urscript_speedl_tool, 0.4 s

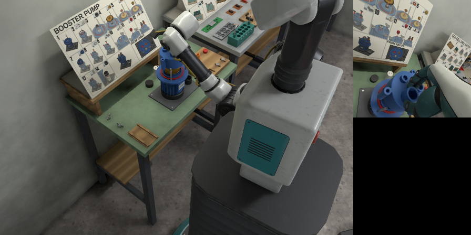R -15 857 1033, 0 100 4, -27 -4 96, 24, tips 15 29 124, 23 67 125, 7 68 125, -10 42 56, -22 42 51. Base. Camera 1898, 0 77 63, 100 0 0

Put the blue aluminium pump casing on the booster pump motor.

speedl(in_tool([-0.005, 0.002, -0.041, -0.01, 0.01, -0.15]), a=5)
rq_move(231)
set_thumb([0.000, 0.000, 0.000])
set_index([0.000, 0.000, 0.000])
set_middle([0.000, 0.000, 0.000])
set_ring([0.000, 0.000, 0.000])
set_little([0.000, 0.000, 0.000])
set_base([0.000, 0.000, 0.000])
